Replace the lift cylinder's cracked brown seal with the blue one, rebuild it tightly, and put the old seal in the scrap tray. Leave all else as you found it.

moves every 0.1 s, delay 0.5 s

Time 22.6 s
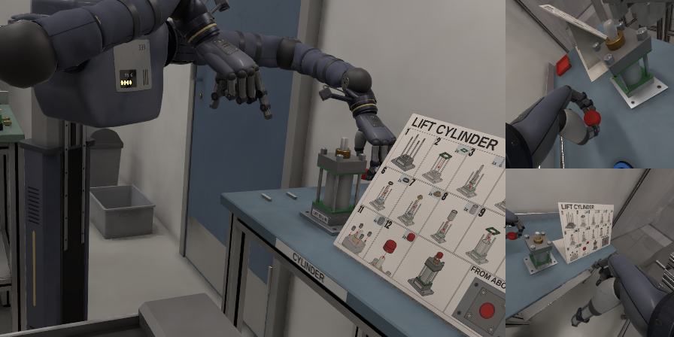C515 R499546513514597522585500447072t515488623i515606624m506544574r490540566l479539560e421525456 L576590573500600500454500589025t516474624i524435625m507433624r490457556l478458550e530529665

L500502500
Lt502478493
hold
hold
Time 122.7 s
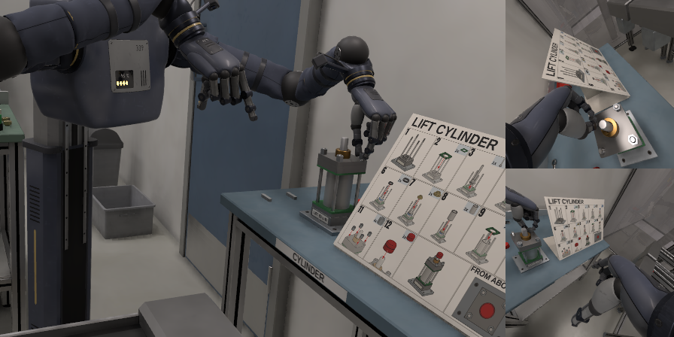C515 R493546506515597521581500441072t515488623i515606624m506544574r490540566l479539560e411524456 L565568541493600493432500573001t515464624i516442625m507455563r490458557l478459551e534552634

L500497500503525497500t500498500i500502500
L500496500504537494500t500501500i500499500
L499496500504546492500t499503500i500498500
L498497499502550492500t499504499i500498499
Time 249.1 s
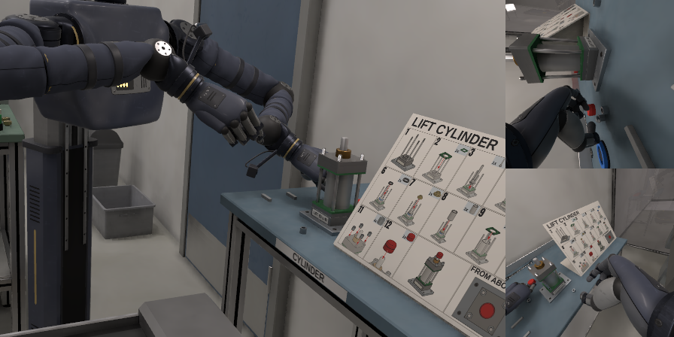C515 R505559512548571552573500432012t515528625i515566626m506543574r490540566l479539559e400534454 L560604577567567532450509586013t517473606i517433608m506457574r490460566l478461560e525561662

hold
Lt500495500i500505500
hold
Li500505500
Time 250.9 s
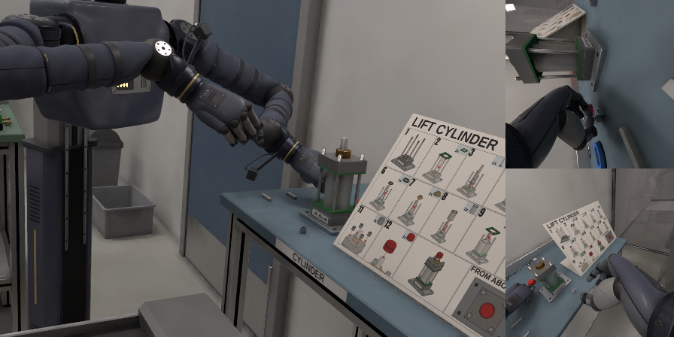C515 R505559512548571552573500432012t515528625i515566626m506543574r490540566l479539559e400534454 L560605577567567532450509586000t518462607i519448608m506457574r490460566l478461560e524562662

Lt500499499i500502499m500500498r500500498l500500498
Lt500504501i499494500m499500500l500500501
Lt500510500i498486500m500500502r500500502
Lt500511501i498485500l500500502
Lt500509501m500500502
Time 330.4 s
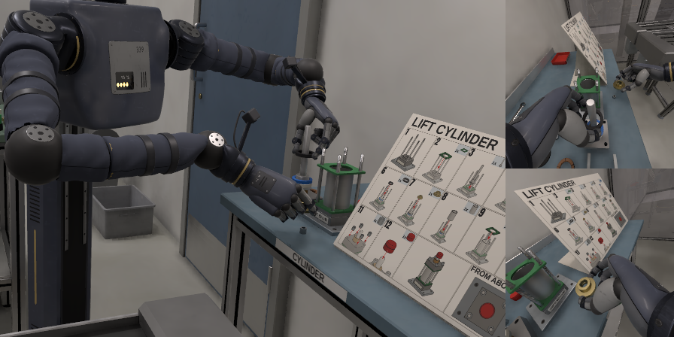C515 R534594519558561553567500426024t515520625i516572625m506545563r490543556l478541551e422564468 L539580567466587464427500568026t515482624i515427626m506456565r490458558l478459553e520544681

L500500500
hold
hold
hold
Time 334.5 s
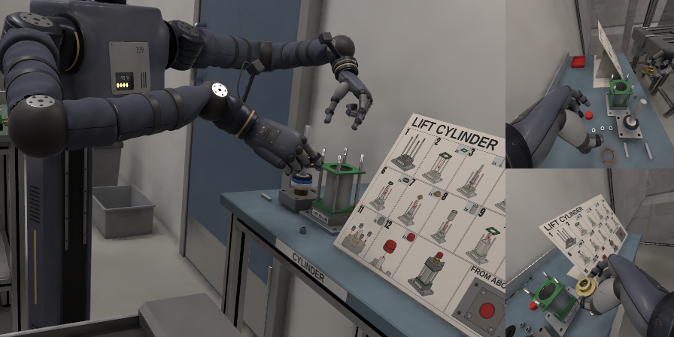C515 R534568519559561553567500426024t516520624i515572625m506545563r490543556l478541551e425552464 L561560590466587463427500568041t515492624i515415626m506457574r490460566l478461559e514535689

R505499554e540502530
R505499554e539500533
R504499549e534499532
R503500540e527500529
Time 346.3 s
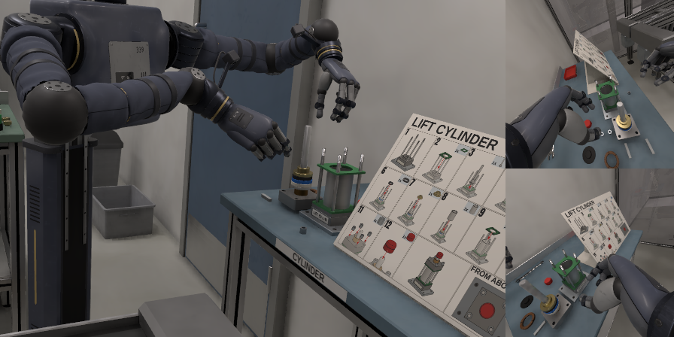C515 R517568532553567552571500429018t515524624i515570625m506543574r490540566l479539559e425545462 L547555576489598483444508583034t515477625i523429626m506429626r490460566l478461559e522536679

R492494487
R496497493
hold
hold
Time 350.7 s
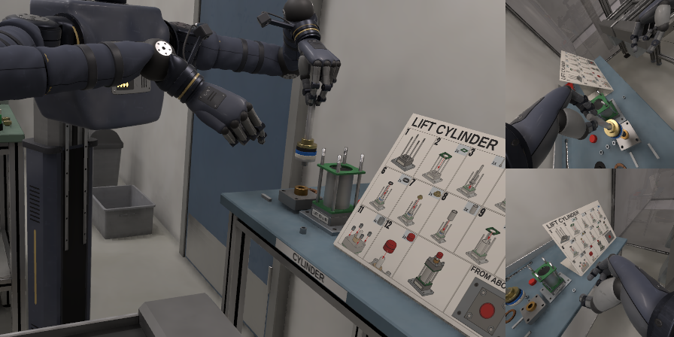C515 R505559512548571552573500432018t515524624i515570625m506543574r490540566l479539559e400534454 L538544567504600492455509589007t515465624i524444625m506442625r490457556l478458551e530535665

L519494472
L518497474
L515498478
L511499483
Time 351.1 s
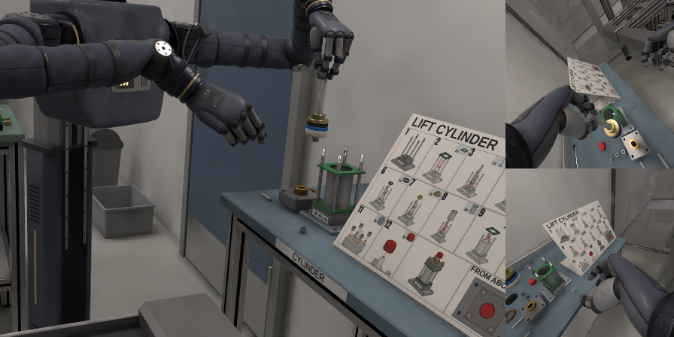C515 R505559512548571552573500432018t515524624i515570625m506543574r490540566l479539559e400534454 L543530560504600492455509589007t515465624i524444625m506442625r490457556l478458551e535528654

R503498503 L507501490
R510497507499501501500 L503505496
R518495511498503502500 L501510499
R525494515498504502500 L500516500
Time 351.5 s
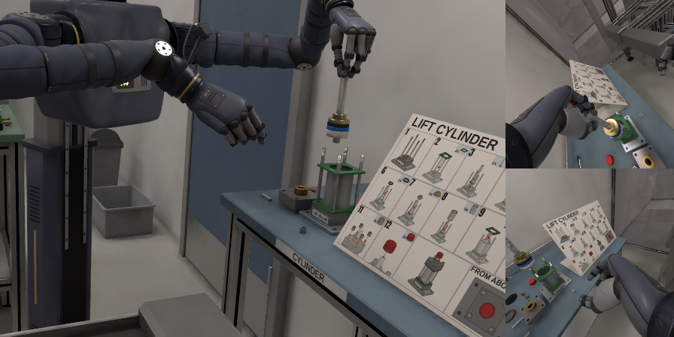C515 R505559512548571552573500432018t515524624i515570625m506543574r490540566l479539559e400534454 L553528547503600492455508589007t515465624i524444625m506442625r490457556l478458551e538526639

R528493517498504502500e544494508 L500519501e500506507
R528493517498504502500e544491511 L500519501
R528492517498505502500e544490514 L499514501
R528492517498505502500 L499510500
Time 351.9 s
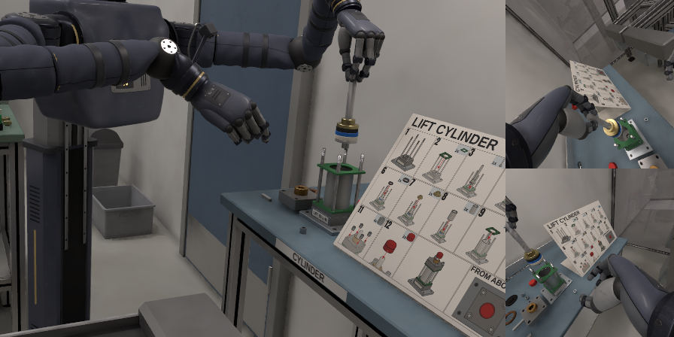C515 R508558514548571551572500431018t515524624i515570625m506543574r490540566l479539559e404534455 L555530544504600492455509589007t515465624i524444625m506442625r490457556l478458551e538527637

R528492517498504502500 L499506500
R528492517498504502500 L499502500
R527493517498505502500
R527493517498505502500
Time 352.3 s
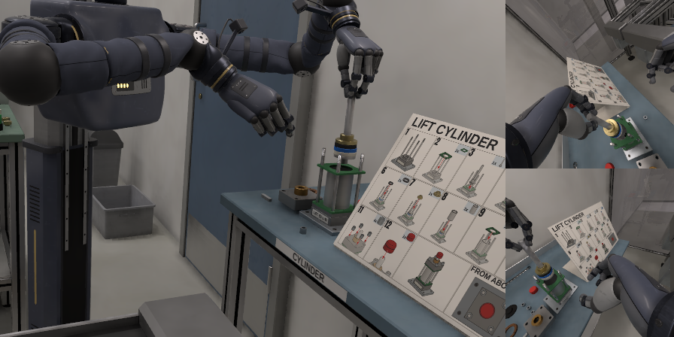C515 R522555522549575545567501426018t515524624i515570625m506543574r490540566l479539559e427530461 L555539544504600492455509589007t515465624i524444625m506442625r490457556l478458551e538531640

R525493516498504502500e529490522
R521494513499503501500e522489519
R514496509499503500500e515493514
R507498505
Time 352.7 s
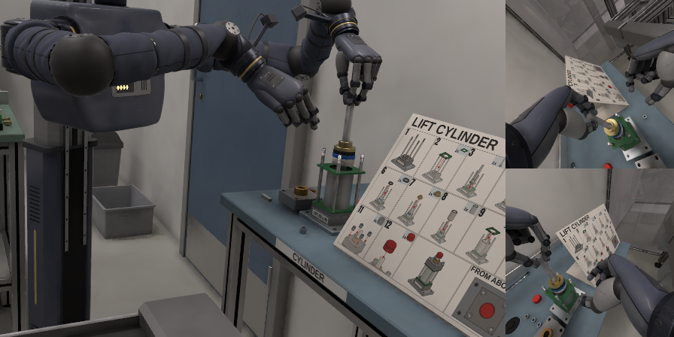C515 R533552529549577540563501422018t515524624i515570625m506543574r490540566l479539559e439528467 L555541544504600492455509589007t515465624i524444625m506442625r490457556l478458551e538533641

R503497502
R500499500500500500500
hold
hold
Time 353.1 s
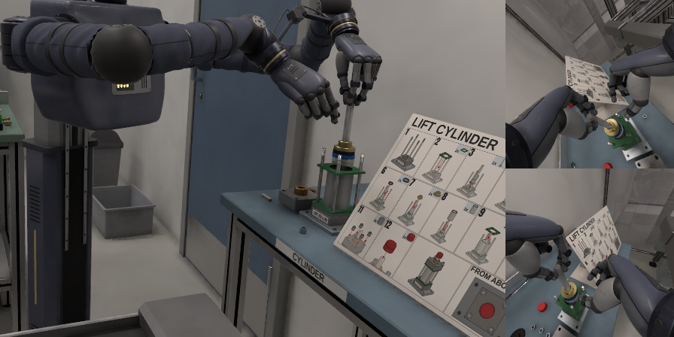C515 R543550536549580535558500418018t515524624i515570625m506543574r490540566l479539559e453523479 L555542544504600492455509589007t515465624i524444625m506442625r490457556l478458551e538533641

hold
hold
L499499500
L499501500
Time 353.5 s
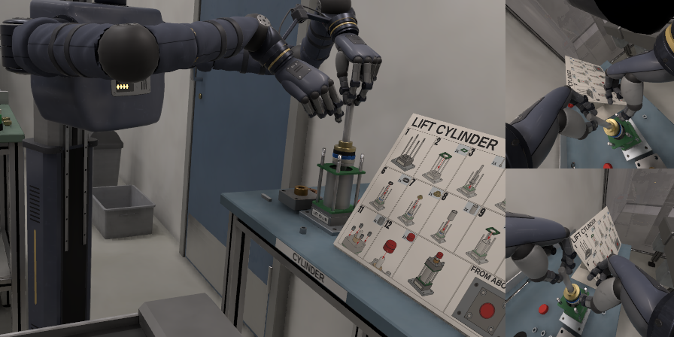C515 R544549536549580535557500418018t515524624i515570625m506543574r490540566l479539559e454523479 L555541544504600492455509589007t515465624i524444625m506442625r490457556l478458551e538532641

L498502500
L498503500
L499503499
L499503499
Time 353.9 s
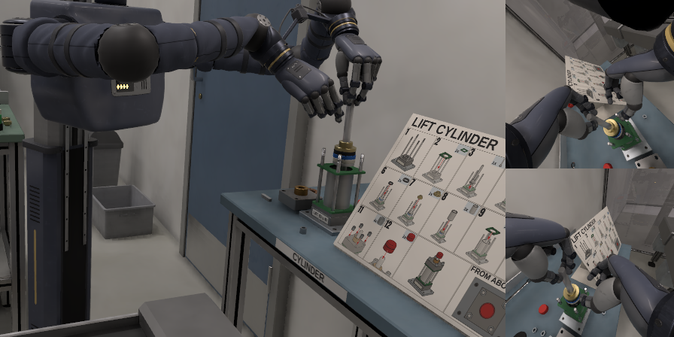C515 R544549536549580535558500418018t515524624i515570625m506543574r490540566l479539559e454523479 L555541544504600492455509589007t515465624i524444625m506442625r490457556l478458551e538532641

L499502500t500489496
L499502501
L499502500
L499502500
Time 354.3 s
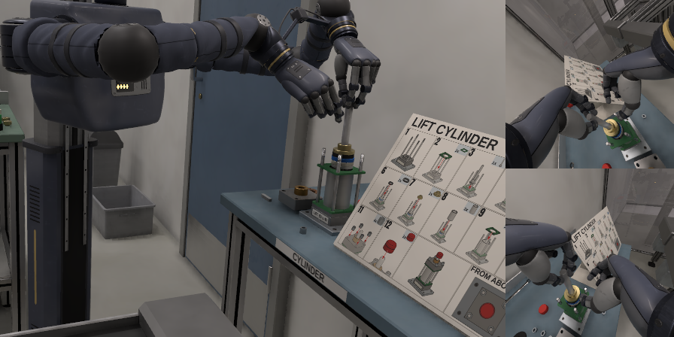C515 R544549536549580535558500418018t515524624i515570625m506543574r490540566l479539559e454523479 L555543544504600492455509589007t515465624i524444625m506442625r490457556l478458551e538533641

hold
hold
R504506503
R509514507
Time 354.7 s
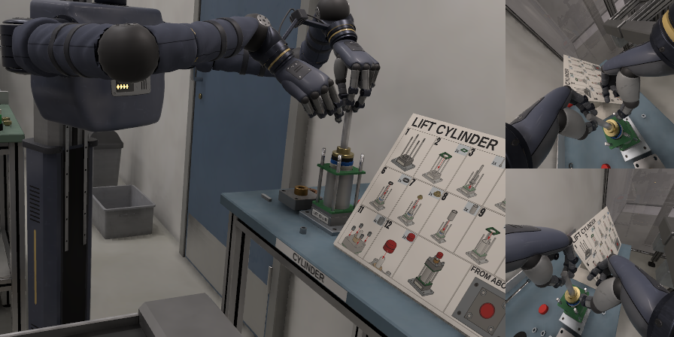C515 R544549536549580535558500418018t515524624i515570625m506543574r490540566l479539559e454523479 L555545544504600492455509589007t514465624i524444625m506442625r490457556l478458551e538534641

R513521509
R515523510
R514523510
R511519509 L499499500
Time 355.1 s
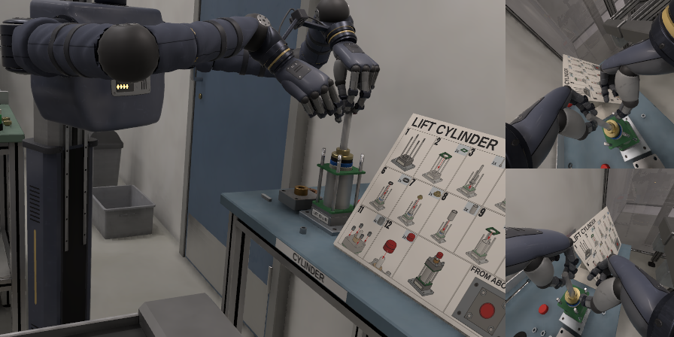C515 R544549536550580535558500418018t515524624i515570625m506543574r490540566l479539559e454523479 L555546544504600492455509589007t514465624i524444625m506442625r490457556l478458551e538535641

R508515506e506505508
R506512504 Le500498499
R503511503
R502510502
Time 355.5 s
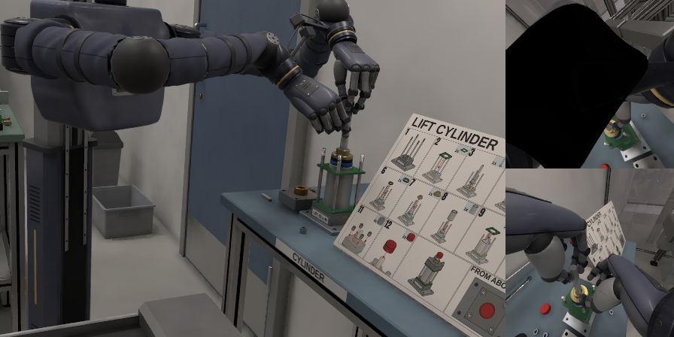C515 R550559540549580535558500418018t515524624i515570625m506543574r490540566l479539559e458528484 L555546544504600492455509589007t514465624i524444625m506442625r490457556l478458551e538535641

R502504500
R500504500 Lt502490497i498505498m500506497
R500503501e501497501
R501503501e501497501
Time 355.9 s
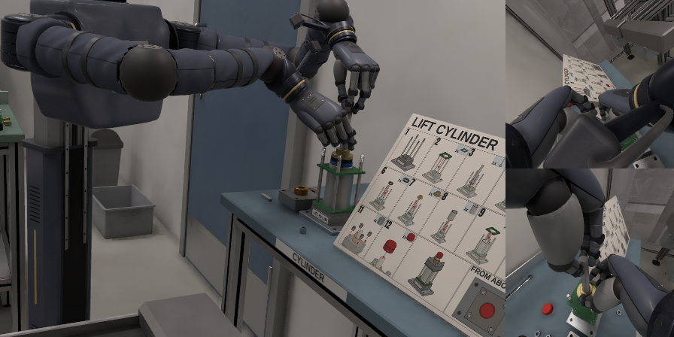C515 R554566543549580535558500418018t515524624i515570625m506543574r490540566l479539559e461531487 L555546544504600492455509589007t514465624i524444625m506442625r490457556l478458551e537534642

R500503502e501502502 L500500500
R497503502e500502500
R497504500 L500501500
R498504497i500499500 L499501500
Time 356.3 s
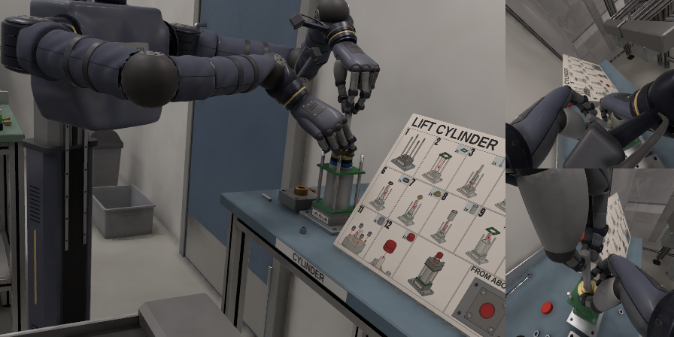C515 R554568543549580535557500418018t515524624i515570625m506543574r490540566l479539559e461533488 L555546544504600492455509589007t514465624i523444625m506442625r490457556l478458551e537534642

R500504497t498499500 L499502500
R502505497i499499500
R502505500t497500500 L500503500
R502506502
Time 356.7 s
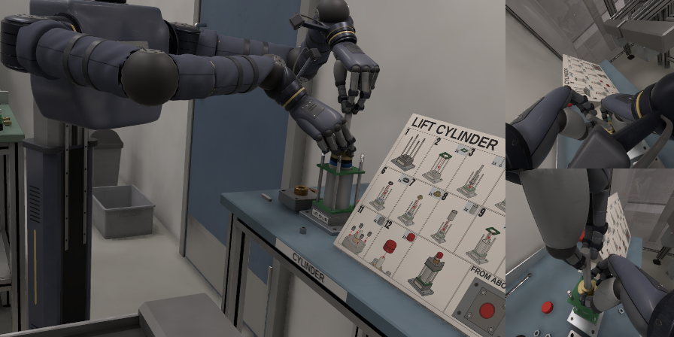C515 R554569544550579535558500418017t516524624i515571625m506543574r490540566l479539559e461533488 L555546544504600492455509589007t514465624i523444625m506442625r490457556l478458551e537535642

R500507503t496501500 L500504500
R498507502 L500505500
R498508500t496501500
R498509497 L499506500
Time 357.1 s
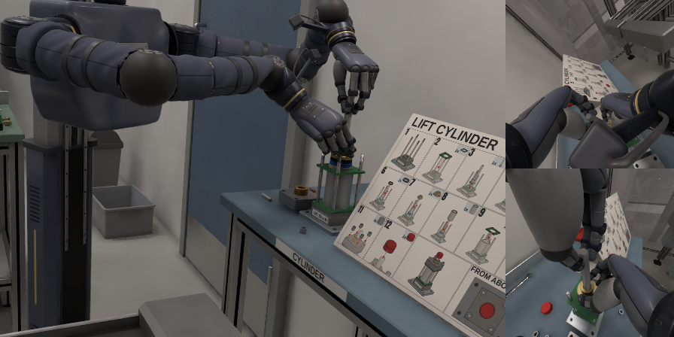C515 R554569543550579535558500418018t517523624i515569625m506543574r490540566l479539559e461533488 L555546544504600492455510589007t514465624i523444625m506442625r490457556l478458551e537535642

R500509497 L499506499
R502509497 L500507499
R501510499t494500500
R500511500 L500508500t504491497
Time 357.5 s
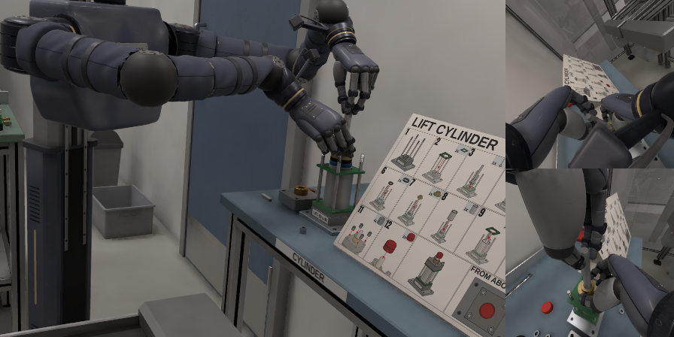C515 R554569544550579535558499418017t516524624i515570625m506543574r490540566l479539559e461534488 L555546544505600491455510589007t514465624i523444625m506441625r490457556l478458551e537535642

hold
Rt493501500i498500501
hold
hold
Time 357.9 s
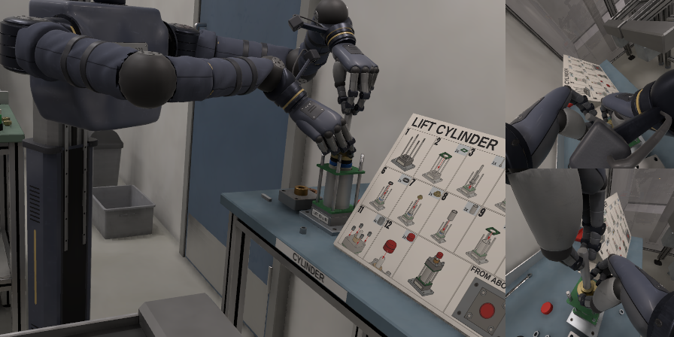C515 R554569543551579535558499418018t517523625i515569625m506543574r490540566l479539559e461534488 L555546544505599491455510589007t514464624i523444625m506441625r490457556l478458551e537535642

Rt493500499
Rt492500499i499500500
R500510500 L499505499
R500507500t492501499 L499503499
R500504499i499500499 L500500499
R500501499 L500498499
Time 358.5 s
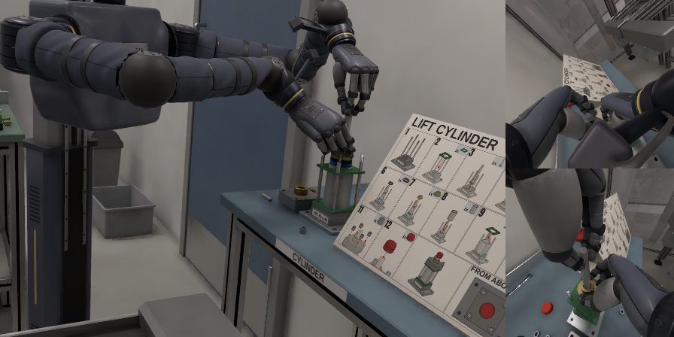C515 R554569543551579535558499418017t516524625i515570626m506543574r490540566l479539559e461534488 L555547544505599491455510589006t515464623i523444625m506441625r490457556l478458551e537535642

R500499499 L500497499t502491498m500508497
R499499499
L500497499
Rt497501500i501500500
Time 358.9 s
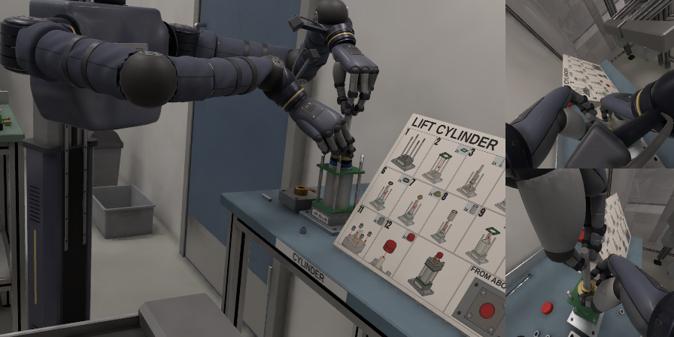C515 R554568544550579535558499418018t515524624i515570626m506543574r490540566l479539559e461534488 L555547544504600491455510589007t515464623i523444625m506441625r490457556l478458551e537535642

Rt499500500
Lt500489497i499504499
Rt501500500
Rt502500500
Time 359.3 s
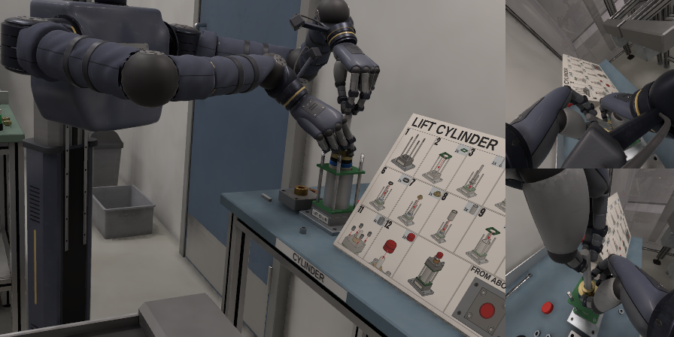C515 R554568544549580535558500418017t511524624i514570625m506543574r490540566l479539559e461534488 L555546543504600492455509589007t516465624i523445625m507442625r490457556l478458551e538535641

L499498500
Rt502500500 L499498500
Rt502500501
Rt502501500
